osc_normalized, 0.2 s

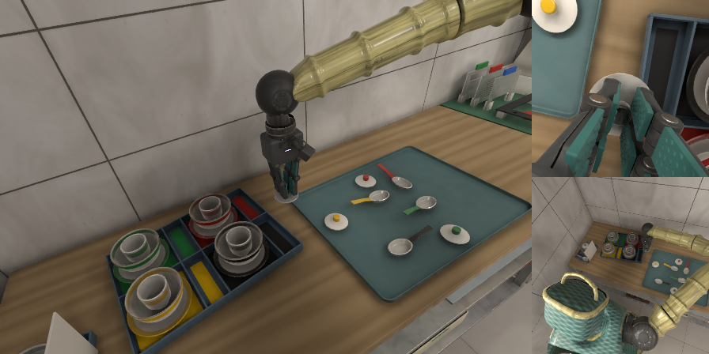R 717 -158 135, 1 0 -100, 21 98 0, 13. Base. Camera 299 162 559, 68 -43 -59, -60 -79 -11

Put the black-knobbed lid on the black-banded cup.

[-0.018, 0.293, 0.063, 0.001, 0.004, 0.109, 1.00, 0.000, 0.000, 0.000]
